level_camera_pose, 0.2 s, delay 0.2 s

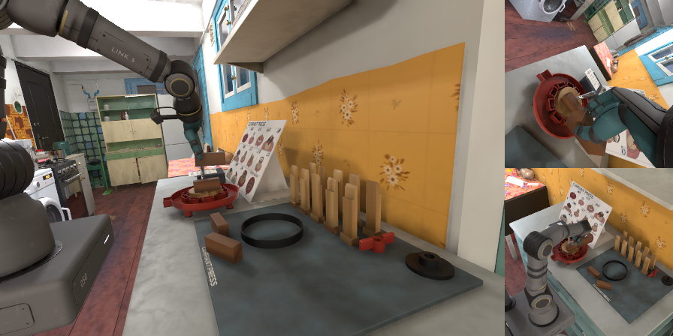R -156 92 672, 20 98 5, -27 0 96, 21, tips 13 22 104, 18 55 105, 4 55 106. Base. Camera 282, -2 20 98, 100 8 0
R461523418520598505473500596021t500500500i500500500m500500500 B500500500

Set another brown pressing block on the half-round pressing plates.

R449517444520598506470500596006t501517495i499490497m499493497
